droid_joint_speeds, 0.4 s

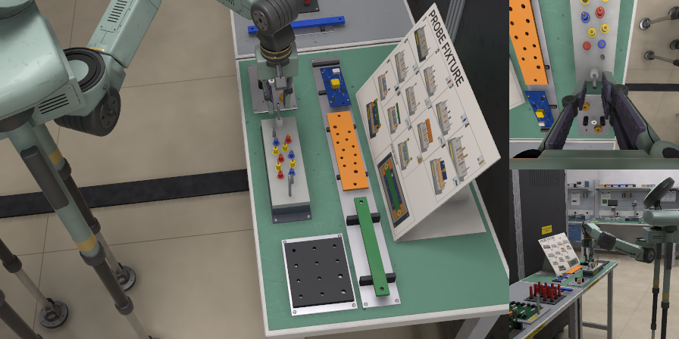R joints -43 110 73 115 65 95 35, 610 -137 927, 0 0 -100, -93 37 0, 23. Torso joints 572. Camera 201 -952 1918, 23 55 -81, 89 -45 -6

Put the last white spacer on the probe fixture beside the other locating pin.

[-0.11, 0.09, -0.07, -0.09, -0.10, 0.05, -0.21, 0.77, 0.000]
